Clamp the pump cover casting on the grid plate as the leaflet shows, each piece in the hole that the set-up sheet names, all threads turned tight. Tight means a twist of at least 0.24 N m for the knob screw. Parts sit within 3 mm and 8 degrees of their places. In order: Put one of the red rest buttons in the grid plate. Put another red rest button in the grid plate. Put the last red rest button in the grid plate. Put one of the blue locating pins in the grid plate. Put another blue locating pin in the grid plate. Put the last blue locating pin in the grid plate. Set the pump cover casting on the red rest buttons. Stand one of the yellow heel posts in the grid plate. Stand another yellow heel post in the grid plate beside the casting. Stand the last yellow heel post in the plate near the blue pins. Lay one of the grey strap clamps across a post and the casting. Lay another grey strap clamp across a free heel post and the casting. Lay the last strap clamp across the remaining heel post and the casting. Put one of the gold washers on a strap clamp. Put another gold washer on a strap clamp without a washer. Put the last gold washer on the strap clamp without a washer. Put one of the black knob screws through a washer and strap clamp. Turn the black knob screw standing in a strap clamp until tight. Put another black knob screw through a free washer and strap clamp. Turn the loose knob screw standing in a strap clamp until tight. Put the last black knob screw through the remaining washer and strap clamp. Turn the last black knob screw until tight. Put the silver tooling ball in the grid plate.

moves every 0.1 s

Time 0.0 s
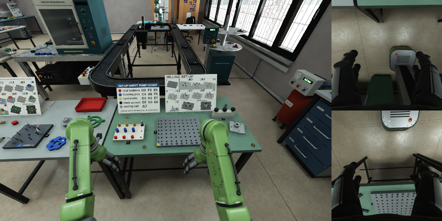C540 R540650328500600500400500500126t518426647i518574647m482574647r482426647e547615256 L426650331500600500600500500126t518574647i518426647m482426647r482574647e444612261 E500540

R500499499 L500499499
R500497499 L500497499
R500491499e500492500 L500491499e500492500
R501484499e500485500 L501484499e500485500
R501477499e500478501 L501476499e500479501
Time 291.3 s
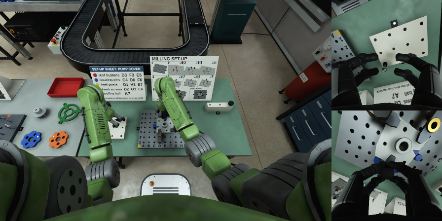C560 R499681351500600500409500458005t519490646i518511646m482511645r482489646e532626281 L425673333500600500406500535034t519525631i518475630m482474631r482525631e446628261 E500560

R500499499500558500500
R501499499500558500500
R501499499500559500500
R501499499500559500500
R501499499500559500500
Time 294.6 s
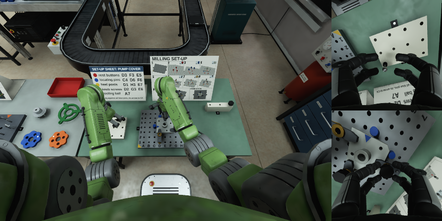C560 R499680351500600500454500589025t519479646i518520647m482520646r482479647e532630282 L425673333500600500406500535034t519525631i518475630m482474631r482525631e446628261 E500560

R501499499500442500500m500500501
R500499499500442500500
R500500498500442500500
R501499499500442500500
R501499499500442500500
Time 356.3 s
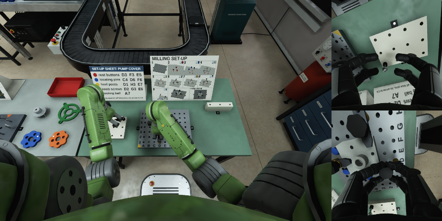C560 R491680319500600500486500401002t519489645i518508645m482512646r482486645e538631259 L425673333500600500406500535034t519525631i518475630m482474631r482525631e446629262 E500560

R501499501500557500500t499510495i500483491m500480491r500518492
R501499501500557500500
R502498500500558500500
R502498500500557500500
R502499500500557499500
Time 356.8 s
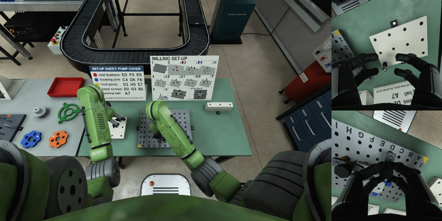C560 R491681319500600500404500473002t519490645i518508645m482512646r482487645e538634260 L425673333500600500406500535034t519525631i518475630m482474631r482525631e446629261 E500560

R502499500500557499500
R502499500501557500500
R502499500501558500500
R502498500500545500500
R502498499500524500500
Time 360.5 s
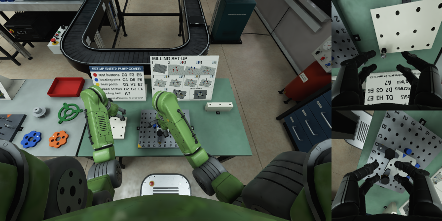C560 R501666321500600500452499588034t519475646i518525646m482525646r482475647e539632261 L429674345503598519401500515056t518541647i518469647m482469647r482531647e446634261 E500560

R561497509500497500500 L507502511507493499500t500489500i500505500m500505500r500495500
R566506510499496499500 L506502512507493499500t500488500i500505500m500505500r500495500
R565507510499496499500 L505502511507494499500t500488500i500503500m500503500r500497500
R565506510500496499500 L504503509506495500500t500499499i500505499m500505499r500495499
R565506509500496499500 L503504507505496500500t500496499i500510498m500510498r500490498
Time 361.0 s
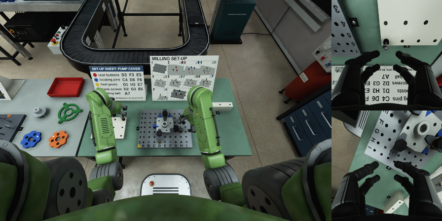C560 R535668326499600500447500585034t519475646i518525646m482525646r482475647e547631255 L431676351501595530400500504035t518528646i518477646m482477646r482523646e447636260 E500560

R565506509500496499500 L502505503503497500500t500496500i500501500m500501500r500499500
R565507510501496498500 L502506501t500495499i500503499m500503499r500497499
R565506510501496498500 L501508500501499500500t500500501i500495501m500495501r500504501
R563506510500497499500 L501508501t500499501
R551505508500497499500 L501507501502499500500
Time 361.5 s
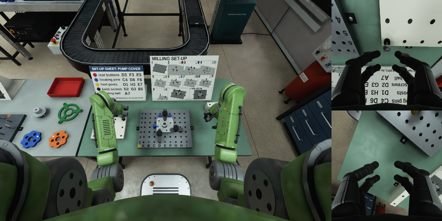C560 R568671332499600500442500581034t519475646i518525646m482525646r482475647e551631259 L432680353501594533400500501031t518525647i518477646m482477646r482522646e447638259 E500560

R537503505 L501507501
R521501502 L500507500r500501500
L500506499
L499505499
L499504499
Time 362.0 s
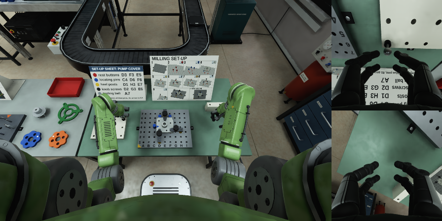C560 R575672333500600500440500580034t519475646i518525646m482525646r482475647e554631262 L432683353501594534400500501031t518523647i518476646m482476646r482523646e447638258 E500560

L499503499
L500502499
L500502499
L501503499
L500503499
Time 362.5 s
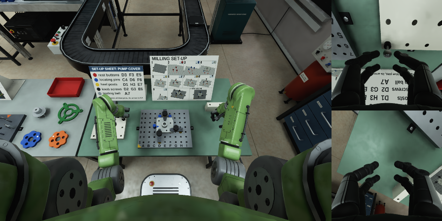C560 R575672333500600500440500580034t519475646i518525646m482525646r482475647e554631262 L432685353501594534400500501031t518523647i518476646m482476646r482523646e447639257 E500560

L500503499
hold
hold
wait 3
R499501499
hold
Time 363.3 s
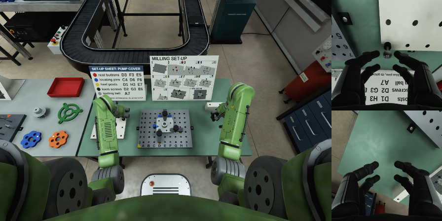C560 R575672333500600500440500580034t519475646i518525646m482525646r482475647e554631262 L432686353501594534400500501031t518523647i518476646m482476646r482523646e447639257 E500560

hold
hold
Lt500494499i500505500m500505500r500495500
hold
Lt500494500
Lt500495500i500505500m500505500r500495500
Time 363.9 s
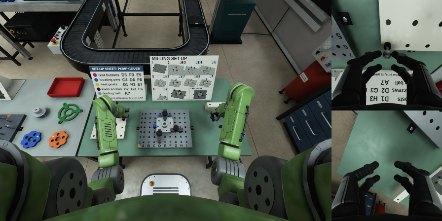C560 R575672333500600500440500580034t519475646i518525646m482525646r482475647e554631262 L432686353501594534400500501021t518518646i518481646m482481646r482519646e447639257 E500560

Lt500496500i500505500m500505500r500495500
Lt500495500i500505500m500505500r500495500
Lt500500499i500499500m500505500r500495500
Li500499500m500505500r500495500
Lt500500499m500505500r500495500
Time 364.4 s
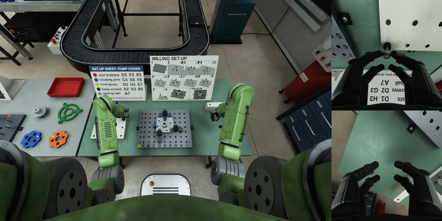C560 R575672333500600500440500580034t519475646i518525646m482525646r482475647e554631262 L432686353501594534400500501018t518516646i518482647m482487647r482512647e447639257 E500560

Lm500505500r500495500
Lt500501500m500505500r500495500
Lm500505500r500495500
Lt500498500i500504499m500503499r500497499
Lt500492498i500512496m500509495r500491495
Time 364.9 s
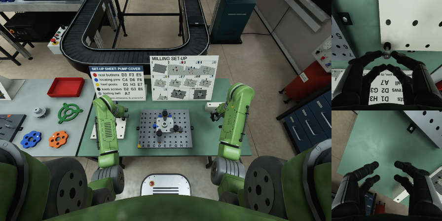C560 R575672333500600500440500580034t519475646i518525646m482525646r482475647e554631262 L432686353501594534400500501018t518516646i518483647m482493647r482507647e448639257 E500560

Lt500487495i500519492m500516491r500484491
Lt500486494i500521491m500518490r500482490
L500492499m500518491r500482491
L500480499
L507467501
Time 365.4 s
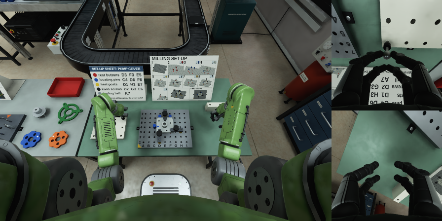C560 R575672333500600500440500580034t519475646i518525646m482525646r482475647e554631262 L432680353501594534400500501014t519515646i518484646m482495645r482505645e447638257 E500560

L520459505
L536466510500499500500
L551483515
L559498517500500500500
L560506517
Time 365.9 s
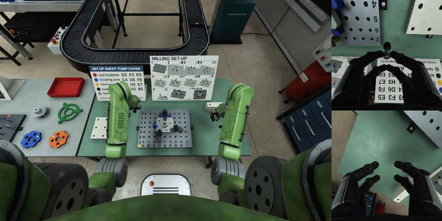C560 R575672333500600500440500580034t519475646i518525646m482525646r482475647e553631262 L456671360500594534400500500014t519515646i518485646m482495645r482505646e450636264 E500560

L549513514
L529521507
L512523502
L503518500
L500511498
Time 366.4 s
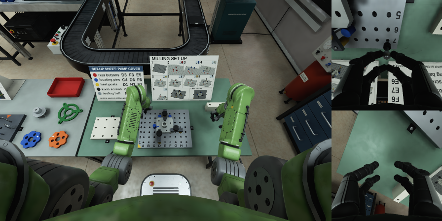C560 R575672333500600500440500580034t519475646i518525646m482525646r482475647e553631262 L467680363500594534400500500014t519515646i518485646m482495645r482505646e453637267 E500560

hold
L499500499
hold
hold
hold
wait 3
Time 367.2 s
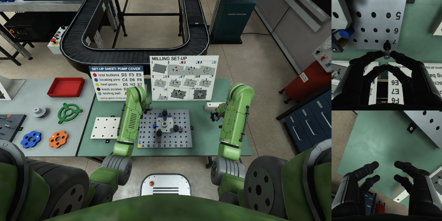C560 R575672333500600500440500580034t519475646i518525646m482525646r482475647e553631262 L467681363500594534400500500014t519515646i518485646m482495645r482505646e453637267 E500560

L500501499
L500502499
L499503499
L499503499
L499503499
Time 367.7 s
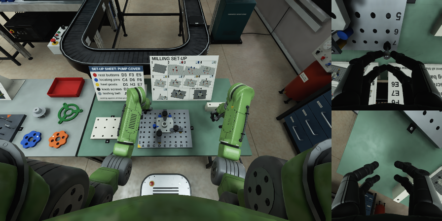C560 R575672333500600500440500580034t519475646i518525646m482525646r482475647e553631262 L467683363500594534400500500014t519515646i518485646m482495645r482505646e453637266 E500560

L500503499
hold
hold
hold
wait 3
L499502499
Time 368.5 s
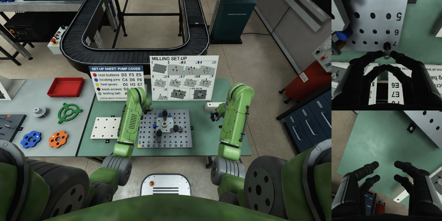C560 R575672333500600500440500580034t519475646i518525646m482525646r482475647e553631262 L467684363500594534400500500014t519515646i518485646m482495645r482505646e453637266 E500560

L500505499
L500505499
L500504499
hold
L500501499
